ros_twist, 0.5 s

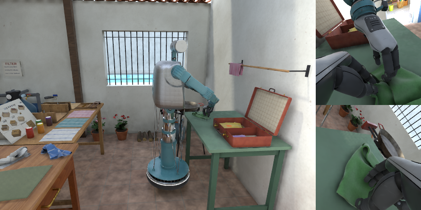R 414 65 36, 10 4 -99, -37 93 0, 40, tips 15 19 124, 21 74 125, 4 74 126. L 447 122 50, -43 -15 -89, -35 94 0, 0, tips 15 -37 126, 20 -52 126, 2 -50 126. Base. Camera -273 -1755 682, 9 96 -27, 100 -9 0

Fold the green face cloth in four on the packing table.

right_twist: {linear: {x: 0.000, y: 0.000, z: -0.016}, angular: {x: 0.00, y: 0.00, z: 0.00}}
right_gripper: {position: 0.040}
right_thumb: {thumb_x: 0.000, thumb_y: 0.000, thumb_z: 0.000}
right_index: {index_x: 0.000, index_y: 0.000, index_z: 0.000}
right_middle: {middle_x: 0.000, middle_y: 0.000, middle_z: 0.000}
left_twist: {linear: {x: 0.000, y: 0.000, z: 0.000}, angular: {x: 0.00, y: 0.00, z: 0.00}}
left_gripper: {position: 0.000}
left_thumb: {thumb_x: 0.000, thumb_y: 0.000, thumb_z: 0.000}
left_index: {index_x: 0.000, index_y: 0.000, index_z: 0.000}
left_middle: {middle_x: 0.000, middle_y: 0.000, middle_z: 0.000}
cmd_vel: {linear: {x: 0.000, y: 0.000}, angular: {z: 0.000}}
